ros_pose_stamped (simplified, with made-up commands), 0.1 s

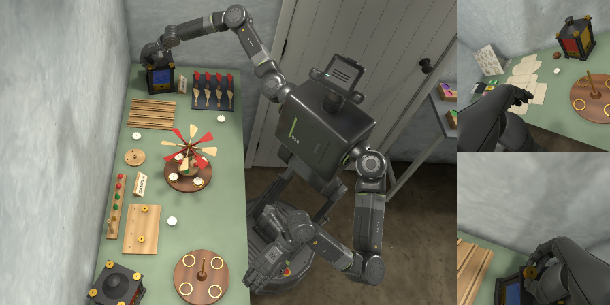R 158 -825 177, -1 0 -100, 54 -84 0, 15, tips 15 33 123, 25 64 125, 5 61 124, -10 40 59, -21 40 53. L 483 203 287, 0 0 -100, -100 0 0, 96, tips 15 12 123, 21 -106 124, 4 -106 125, -13 -107 122, -28 -104 102. Base. Camera 939 374 1521, -45 -37 -81, -74 67 10
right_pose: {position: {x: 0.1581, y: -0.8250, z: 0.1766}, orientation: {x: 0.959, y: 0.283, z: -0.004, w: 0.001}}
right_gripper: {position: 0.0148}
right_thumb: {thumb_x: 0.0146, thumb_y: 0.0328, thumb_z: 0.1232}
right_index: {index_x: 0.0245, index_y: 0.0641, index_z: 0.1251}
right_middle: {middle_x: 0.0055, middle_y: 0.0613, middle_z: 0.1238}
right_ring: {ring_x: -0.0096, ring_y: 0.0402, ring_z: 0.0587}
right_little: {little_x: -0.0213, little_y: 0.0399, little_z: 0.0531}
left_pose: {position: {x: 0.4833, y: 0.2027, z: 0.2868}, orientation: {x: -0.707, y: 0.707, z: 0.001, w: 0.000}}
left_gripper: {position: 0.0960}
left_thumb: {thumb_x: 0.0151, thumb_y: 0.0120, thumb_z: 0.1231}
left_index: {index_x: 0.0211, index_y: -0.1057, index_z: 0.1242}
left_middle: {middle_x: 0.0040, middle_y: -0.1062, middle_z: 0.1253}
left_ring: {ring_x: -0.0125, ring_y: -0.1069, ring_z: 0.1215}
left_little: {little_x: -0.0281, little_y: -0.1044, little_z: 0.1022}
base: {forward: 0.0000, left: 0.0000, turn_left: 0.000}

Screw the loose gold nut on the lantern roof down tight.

right_pose: {position: {x: 0.1595, y: -0.8254, z: 0.1783}, orientation: {x: 0.988, y: 0.156, z: 0.001, w: 0.000}}
right_gripper: {position: 0.0002}
right_thumb: {thumb_x: 0.0176, thumb_y: 0.0508, thumb_z: 0.1172}
right_index: {index_x: 0.0225, index_y: 0.0541, index_z: 0.1221}
right_middle: {middle_x: 0.0055, middle_y: 0.0553, middle_z: 0.1218}
right_ring: {ring_x: -0.0096, ring_y: 0.0410, ring_z: 0.0574}
right_little: {little_x: -0.0211, little_y: 0.0405, little_z: 0.0525}
left_pose: {position: {x: 0.4831, y: 0.2029, z: 0.2868}, orientation: {x: -0.707, y: 0.707, z: 0.000, w: 0.000}}
base: {forward: 0.0001, left: 0.0001, turn_left: 0.000}
